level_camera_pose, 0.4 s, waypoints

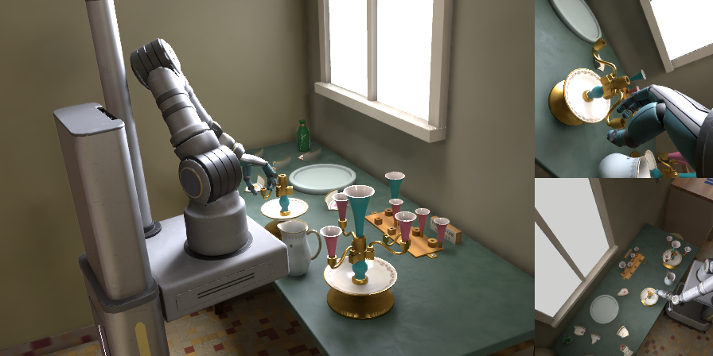R -59 597 1368, 20 96 -20, 92 -11 39, 32, tips 12 17 104, 20 61 105, 5 62 105. Base. Camera 761, -3 38 92, 100 7 0
R485649592520596480592489539032t500500500i500500500m500500500 B500500500

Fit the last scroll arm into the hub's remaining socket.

R491642590518596477594491532032
